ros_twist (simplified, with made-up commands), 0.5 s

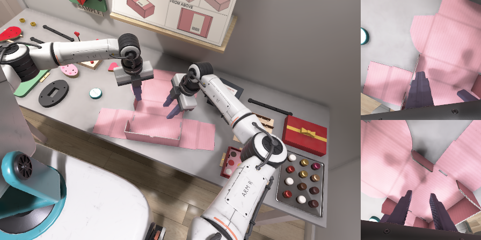R 520 -37 873, -9 36 -93, -79 -59 -15, 44. L 527 98 886, 1 0 -100, 63 -77 0, 0. Base. Camera 90 -191 1601, 48 11 -87, 34 -94 7

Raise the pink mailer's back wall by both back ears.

right_twist: {linear: {x: 0.018, y: -0.032, z: 0.056}, angular: {x: -0.20, y: -0.24, z: 0.61}}
right_gripper: {position: 0.044}
left_twist: {linear: {x: -0.004, y: 0.037, z: 0.015}, angular: {x: -0.01, y: 0.01, z: -0.63}}
left_gripper: {position: 0.044}
cmd_vel: {linear: {x: 0.000, y: 0.000}, angular: {z: 0.000}}
